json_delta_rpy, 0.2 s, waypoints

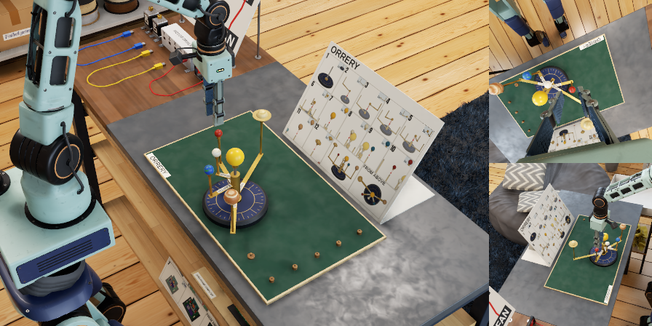R 451 60 246, 1 0 -100, 14 99 0, 34. Base. Camera -186 -1033 1242, 41 61 -68, 84 -55 1

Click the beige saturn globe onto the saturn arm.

{"arm": {"position": {"x": -23.0, "y": -3.8, "z": 29.7}, "rotation": {"roll": -0.1, "pitch": 0.3, "yaw": 0.0}}, "base": {"forward": 0.0, "left": -0.1, "turn_left": 0.0}}
